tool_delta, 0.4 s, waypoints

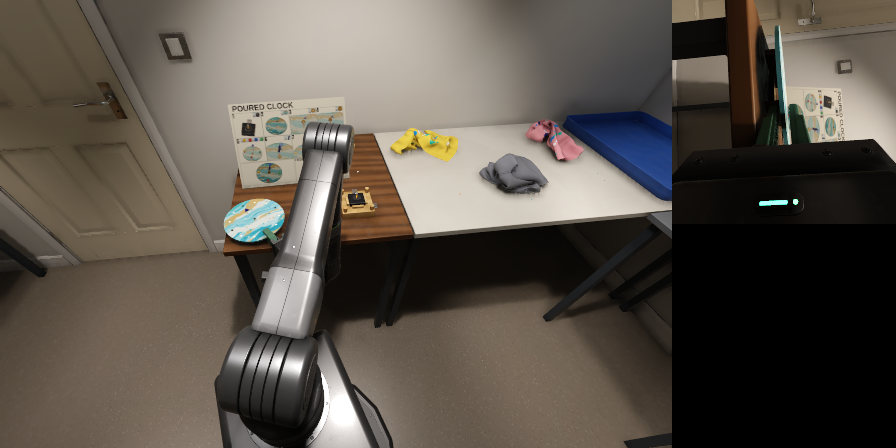R -219 689 600, -63 0 78, 0 -100 1, 13. Base. Camera 714, 0 73 68, 100 0 0

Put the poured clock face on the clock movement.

R500500500500500500487
